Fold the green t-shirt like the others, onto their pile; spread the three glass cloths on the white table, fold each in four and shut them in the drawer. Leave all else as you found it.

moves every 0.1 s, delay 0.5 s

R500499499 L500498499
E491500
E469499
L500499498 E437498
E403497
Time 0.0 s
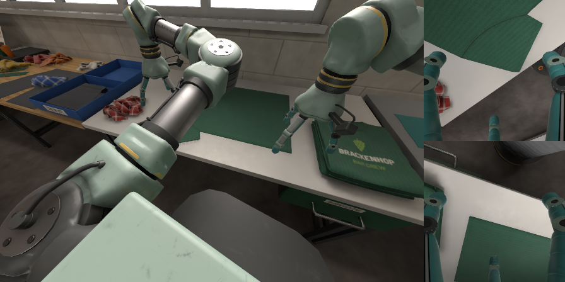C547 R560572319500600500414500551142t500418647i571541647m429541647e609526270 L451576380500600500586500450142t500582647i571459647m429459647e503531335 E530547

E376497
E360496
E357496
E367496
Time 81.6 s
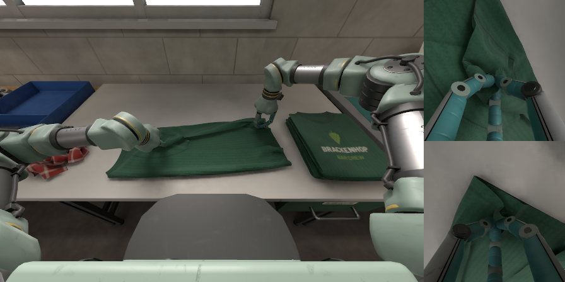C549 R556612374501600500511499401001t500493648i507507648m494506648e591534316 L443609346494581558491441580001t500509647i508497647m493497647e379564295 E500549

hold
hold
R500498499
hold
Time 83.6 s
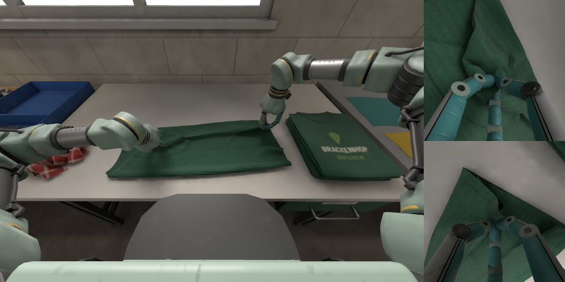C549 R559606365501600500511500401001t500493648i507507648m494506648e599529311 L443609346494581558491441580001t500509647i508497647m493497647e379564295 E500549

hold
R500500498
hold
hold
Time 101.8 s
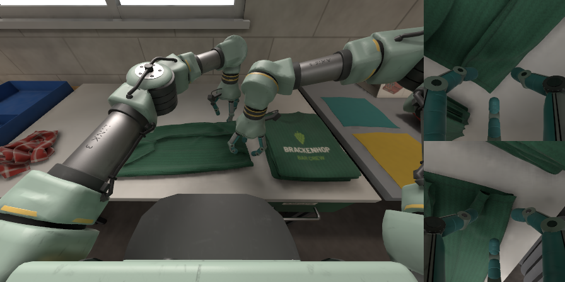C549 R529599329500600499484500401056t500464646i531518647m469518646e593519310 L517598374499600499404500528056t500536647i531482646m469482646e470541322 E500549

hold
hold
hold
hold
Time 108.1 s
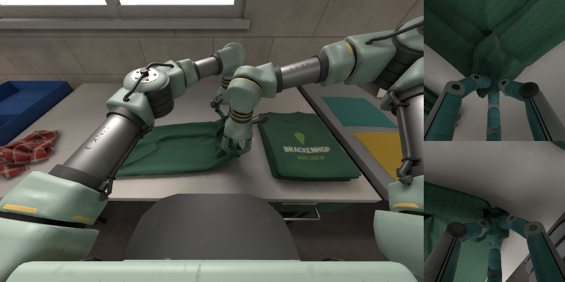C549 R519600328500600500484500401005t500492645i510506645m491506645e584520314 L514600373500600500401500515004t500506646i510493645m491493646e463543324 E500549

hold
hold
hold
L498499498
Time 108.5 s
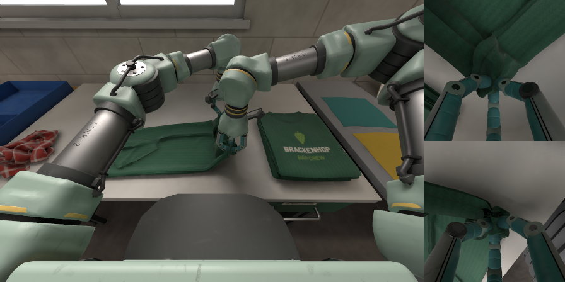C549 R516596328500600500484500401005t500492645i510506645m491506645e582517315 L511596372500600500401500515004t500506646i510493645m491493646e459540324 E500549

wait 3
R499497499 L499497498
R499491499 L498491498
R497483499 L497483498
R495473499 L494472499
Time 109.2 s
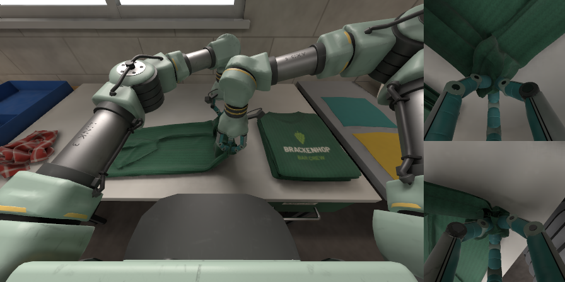C549 R515596328500600500484500401005t500492645i510506645m491506645e581517315 L510596372500600500401500515004t500506646i510493645m491493646e459540324 E500549

R491464499 L492463499
R488458499 L489458498
R486457498 L486456498
R483457498 L483457498
R481458498 L480458498
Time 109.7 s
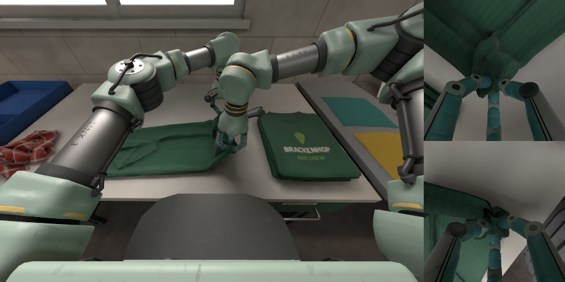C549 R515594328500600500484500401005t500492645i510506645m491506645e581516314 L510594372500600500401500515004t500506646i510493645m491493646e458539324 E500549

R477460497 L477460497
R475462496 L474462496
R476469495 L476468495
R480476496 L480475496
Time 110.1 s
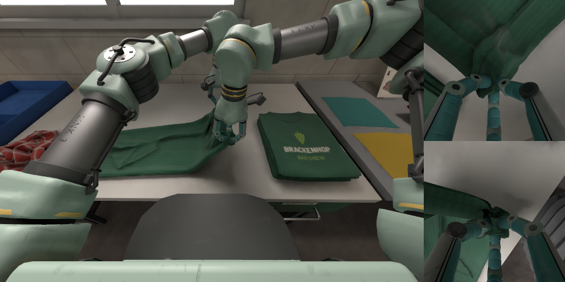C549 R512582328500600500484500401005t500492645i510506645m491506645e579510311 L507582372500600500401500515004t500506646i510493645m491493646e457532323 E500549

R487485497 L487485496
L493492498
hold
hold
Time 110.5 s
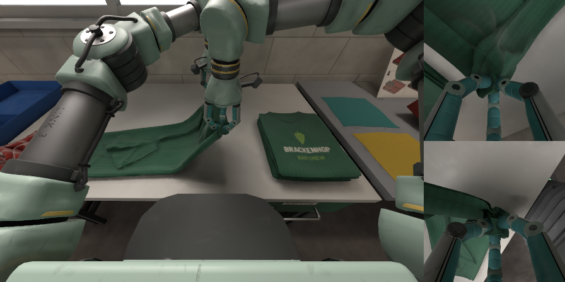C549 R506569327500600500484500401005t500492645i510506645m491506645e573502309 L501570372500600500401500515004t500506646i510493645m491493646e453524321 E500549

hold
hold
B500502500
B499509500
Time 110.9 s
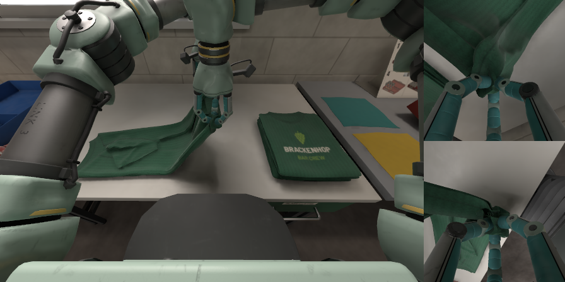C549 R501563327501600500484500401005t500492645i510506645m491506645e568499308 L496563371500600500401500516004t500506646i510493645m491493646e450520320 E500549

B498520500
B497531500
B496541500
B495550500
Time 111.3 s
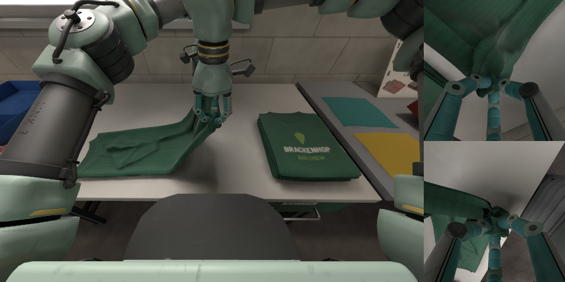C549 R501563327500600500484500401005t500492645i510506645m491506645e568499308 L496563371500600500401500515004t500506646i510493645m491493646e449520320 E500549

B494557500
B493562500
B493565500
B493567500
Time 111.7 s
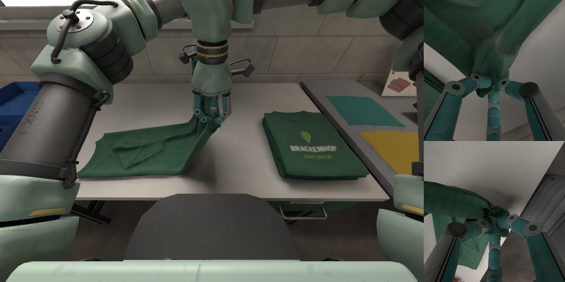C549 R500563327500600500484500401005t500492645i510506645m491506645e568499308 L495563371499600500401499515004t500506646i510493645m491493646e449520320 E500549

B493568500
B493567500
B493563500
B494558500
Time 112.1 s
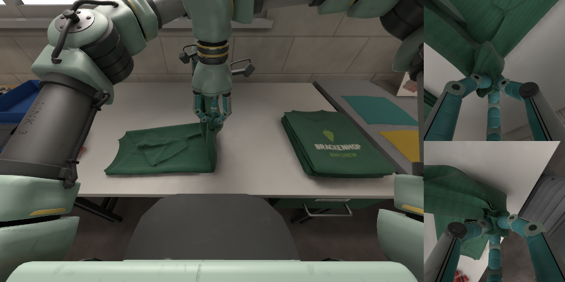C549 R500563327500600500484500401005t500492645i510506645m491506645e571499308 L495563371500600500401500515004t500506646i510493645m491493646e452520320 E500549

B494552500
B495544500
B496534500
B498524500
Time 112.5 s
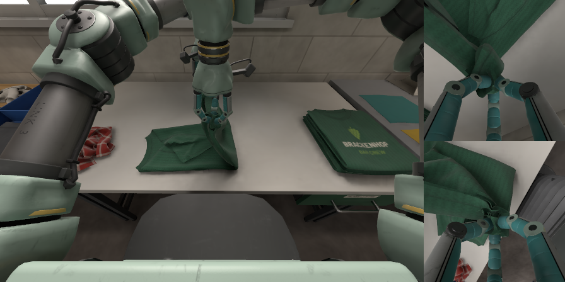C549 R501563327500600500484500401005t500492645i510506645m491506645e572499308 L496563371500600500401500515004t500506646i510493645m491493646e453520320 E500549

B499514500
hold
hold
hold
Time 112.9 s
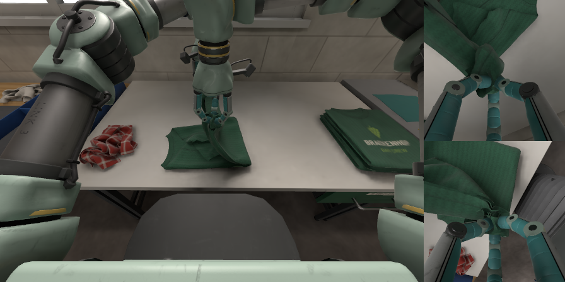C549 R501563327501600500484500401005t500492645i510506645m491506645e571499308 L496563371500600500401500515004t500506646i510493645m491493646e453520320 E500549

hold
hold
hold
hold
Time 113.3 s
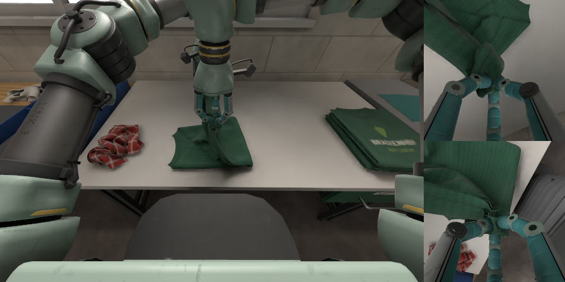C549 R501563327501600500484500401005t500492645i510506645m491506645e569499308 L496563371500600500401500515004t500506646i510493645m491493646e451520320 E500549

hold
hold
hold
hold
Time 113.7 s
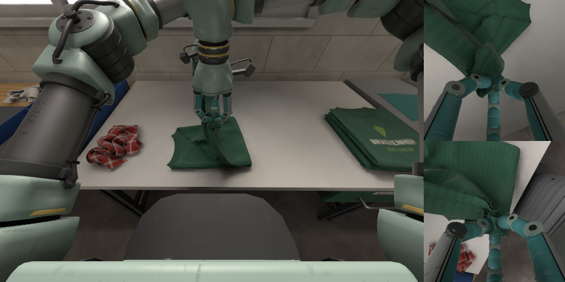C549 R501563327500600500484500401005t500492645i510506645m491506645e568499308 L496563371500600500401500515004t500506646i510493645m491493646e449520320 E500549

Re500505504
Re502516511
Re503528517
Re503536521
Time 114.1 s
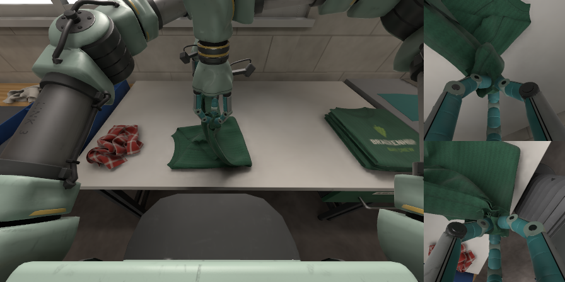C549 R501563327500600500484500401005t500492645i510506645m491506645e568499308 L496563371500600500401500515004t500506646i510493645m491493646e449520320 E500549

Re501540522
Re499540521
Re496541520
Re494538517
Re493536515
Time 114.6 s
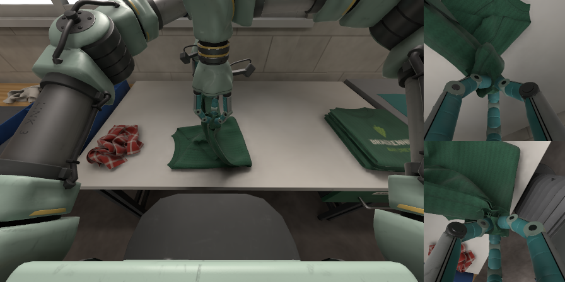C549 R501563327500600500484500401005t500492645i510506645m491506645e569503310 L496563371500600500401500515004t500506646i510493645m491493646e449520320 E500549

R497502498500500499500e490530512 L497502498500500499500
R494507498500500497500e486521509 L493506497501500496500
R488515497501500494500 L487515496501500492500
R482523496501500492500 L481522496502500488500
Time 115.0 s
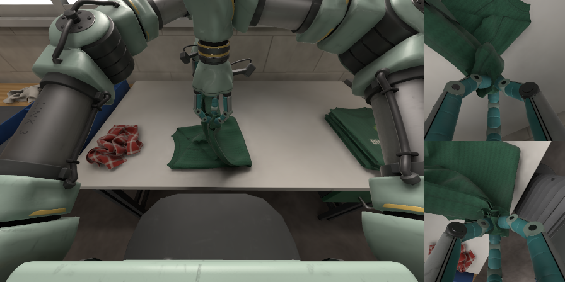C549 R501563327500600500484500401005t500492645i510506645m491506645e569515317 L496563371500600500401500515004t500506646i510493645m491493646e449520320 E500549

R477529495501500490500 L476528495502500485500
R475532495501500489500 L474532495502500483500
R475533495501500489500 L474533495502500482500
R475533494502500489500 L474533495502500482500
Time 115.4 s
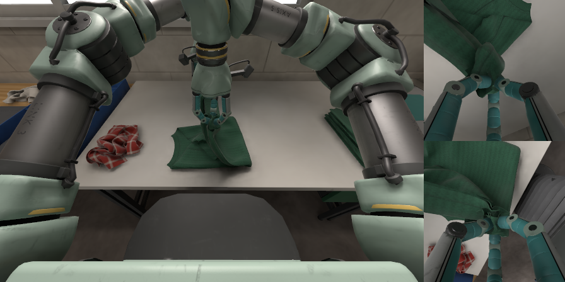C549 R500565327502600500484500401005t500492645i510506645m491506645e566525321 L495565371502600500401502515004t500506646i510493645m491493646e447521320 E500549

R476533494502500489500 L475533495502500482500
R476533494502500489500 L475533495502500483500
R476533495501500489500 L475533495502500483500
R476533495501500489500 L475533495502500483500
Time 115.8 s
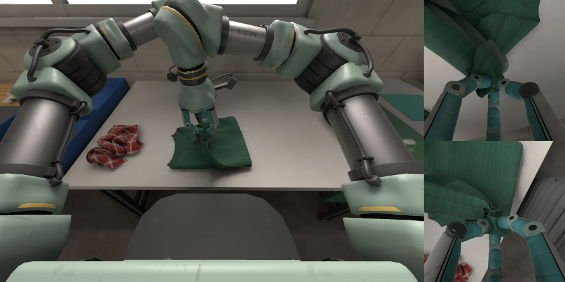C549 R493574326513599501485503401005t500492645i510506645m491506645e556528323 L488574370518598502403517516004t500506646i510493645m491493646e430529321 E500549

R476533495501499489500 L475533495502500483500
R477533494502499489500 L475534495502500482500
R477533494502500489500 L476534495502500482500
R477533494502500489500 L476534495502500482500m537523463
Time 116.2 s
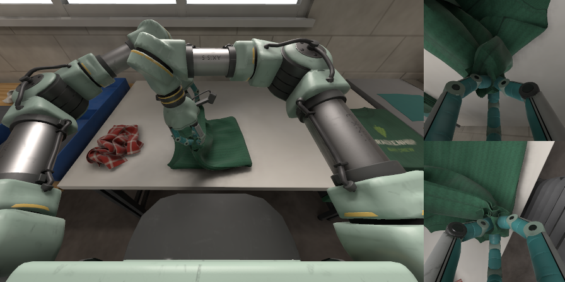C549 R485587324527596502485507401005t500492645i510506645m491506645e539532322 L480586369539592505409538516004t500506646i510493645m491493646e408548317 E500549

R480528495501500490500 L479529496502500485500
R486520497501500493500 L485520497501500490500
R492511498501500496500 L491512498501500494500
R497506500502498497500e489519497 L496506498501500496500
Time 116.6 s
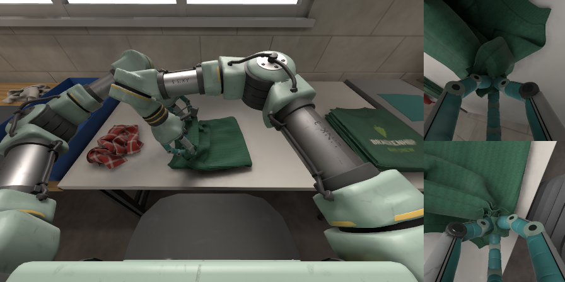C549 R478596323538593504487509401004t500492645i510506645m491506645e528535320 L473596367554584506417553517003t500506646i510493645m491493646e399560312 E500549

R499504500501497497500e493534500 L497506498500499497500
R498505498500500498500e496546501 L497505498500499497500e499506498
R497505496e497538500 L497504499e499503498
R498503496500502501500 Le500502499
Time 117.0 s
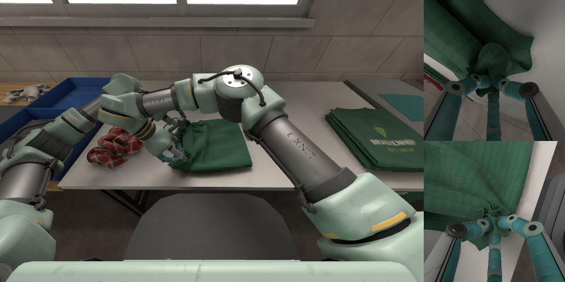C549 R472605322547588504488512401004t500492645i510506645m491506645e515539316 L467605367567574507426565518003t500506646i510493645m491493646e391572304 E500549

L500499499
hold
hold
R501499499
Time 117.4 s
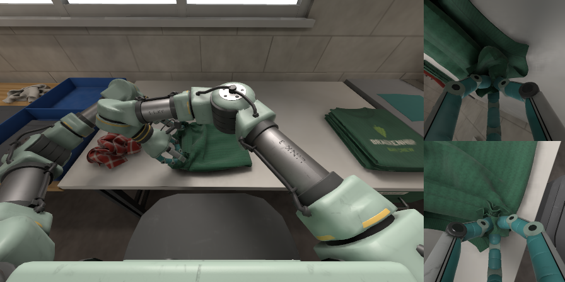C549 R471607323550586506490513401004t500492645i510506645m491506645e512548315 L466607366570571508429568518003t500506646i510493645m491493646e389575302 E500549

hold
hold
L502498500
hold
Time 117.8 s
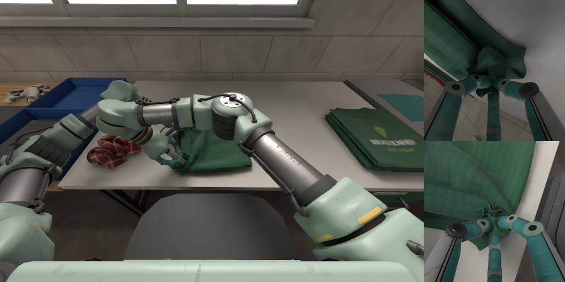C549 R471608322549587506489513401004t500492645i510506645m491506645e512553315 L465608366570571508429568518003t500506646i510493645m491493646e389576301 E500549

hold
L502498499
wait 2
R497499501499500504500 L497499502500500502500
R493500503499500507500 L493500505500500504500
R491501504499501510500 L490501507500500506500
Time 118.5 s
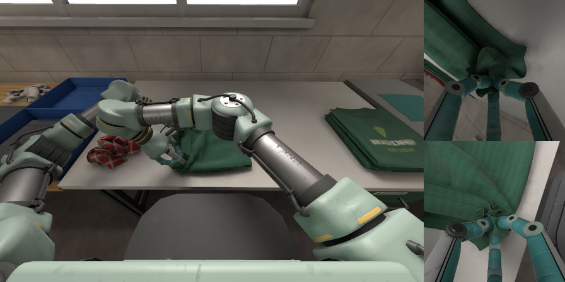C549 R471608322549587506489513402004t500492645i510506645m491506645e512553315 L466608367570571508429568518003t500506646i510493645m491493646e389575302 E500549

R491502504499501511500 L490501507499500507500
R494501503499500509500 L493501505499500506500
hold
hold
hold
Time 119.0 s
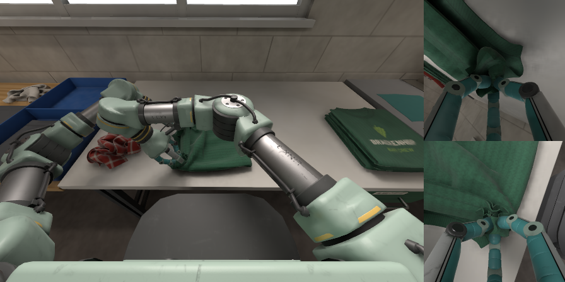C549 R469608323546589505488512401004t500492645i510506645m491506645e512554316 L464608368568573508427566518003t500506646i510493645m491493646e389575302 E500549

hold
hold
R500499499500500501500t500526481i468481471m531481471 L501498500500500502500t500472479i468520470m533521468
R500499499500500503500t500509492i485491488m514491488e502500501 L500498500500500504500t500491491i485510487m516511486
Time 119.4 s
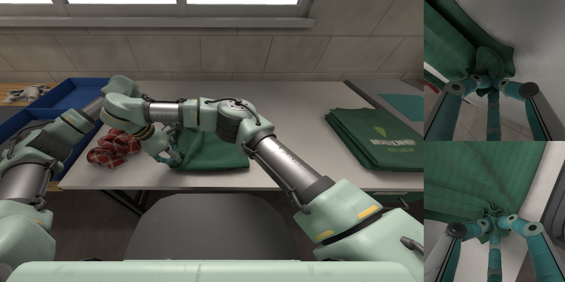C549 R466609324537593504487509401004t500492645i510506645m491506645e515558317 L462609369564577507424562517003t500506646i510493645m491493646e390573304 E500549

R500499499500501505500t500487500i507504499m491504500e506501503 L500498499500500508500t500515499i507497499m492497498
R500499499499501507500t500479502i516509502m483509502 L499499499500500510500t500523501i516492502m483491501
R500500499499501508500t500478502i518511503m481512503 L500499499499500512500t500524502i518490503m481489502
R500499499499500508500t500487501 L499499499499500513500t500514501m486492502
R499499499499500508500t500496500i505503501m495503501e512506504 L499498499499500513500t500504500i505497500m495497500
R499499499499500508500t500501500i500501500 L498499499499500513500t500499500
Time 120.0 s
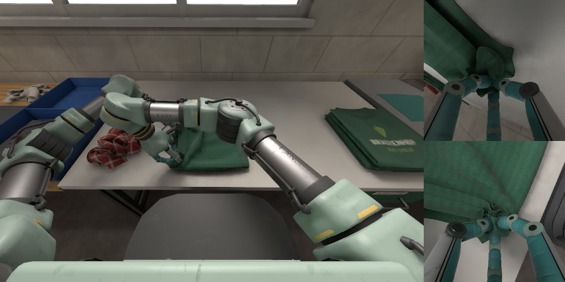C549 R466609324536593504487509401005t500491645i510506645m491506645e515558317 L462609369563578507423561517004t500507646i510493645m491494646e391572304 E500549

R499499499499500509500i497499499m503498499 L499499499498500513500i499501500m501501500
R499500499500500509500t500508497i489494496m510494496e513508504 L499499499498500513500
R500500499500500509500t500513495i483490493m517490493 L499499499498500513500
R499500499499500508500t500510497i488493496m512493496 L499498499499500513500
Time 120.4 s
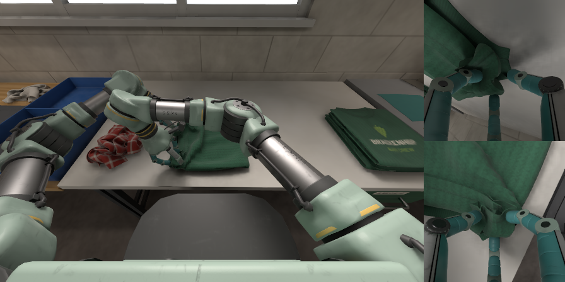C549 R466609324529596503486507401045t500469647i526515647m474515647e519559318 L461609370553585506416551517045t500532647i526485647m474485646e393568307 E500549

R500499499499500507500t500503500i496498499m504498499e510505503 L499499499499500511500
R500499499499500505500t500499502i501501502m498501502 L499499499500500509500
R500499499i503501503m497502503 L500499499500500506500
R500499499500500502500t500499501i503501502m497502502
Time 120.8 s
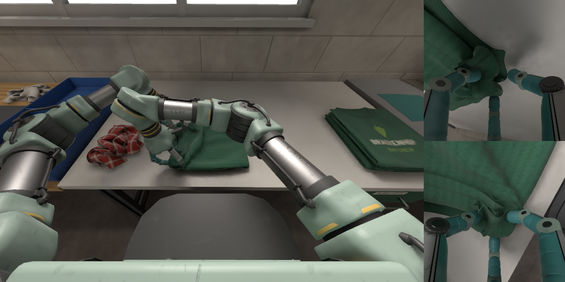C549 R465609324520598502485505401041t500471646i524514646m476514646e523562320 L460609369540591504409539516045t500531647i527485647m473485646e396564310 E500549

Rt500499501m497502502
R501499499i501501501
Rt500499501i502501501m498501501
hold
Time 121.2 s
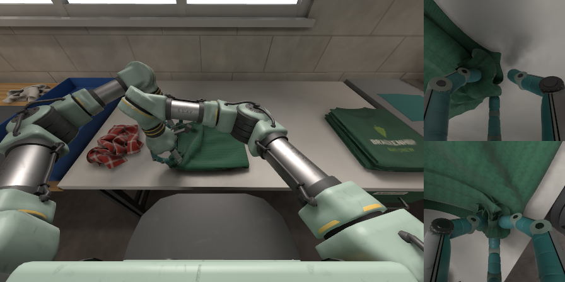C549 R464610324512599501485503401020t500479644i514508643m486508643e526563321 L458610370528596503405528516045t500531647i527485647m474485646e399560312 E500549

hold
hold
R502499499i501501501
hold
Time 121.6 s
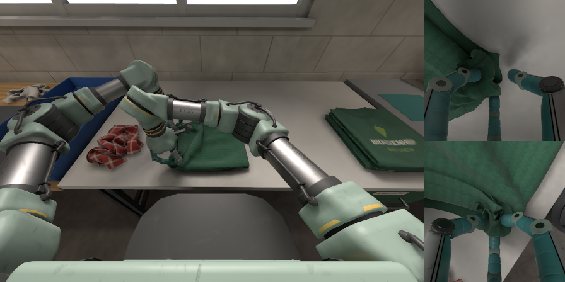C549 R464610324510599501485503401026t500477646i517510645m482511645e527564321 L458610369526597503404525516045t500531647i527485647m474485646e400559313 E500549

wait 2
R498499498500500501500 L497499498499500503500
R494500498500500503500e497501499 L494499498499500507500
R488501498499500505500e497499499 L489500498499500512500
R484501497499500506500e495500498 L485500497498500516500
R482501497499500507500e494500498 L482500497498500517500
R480501497500500507500e493497498 L481500497498500517500
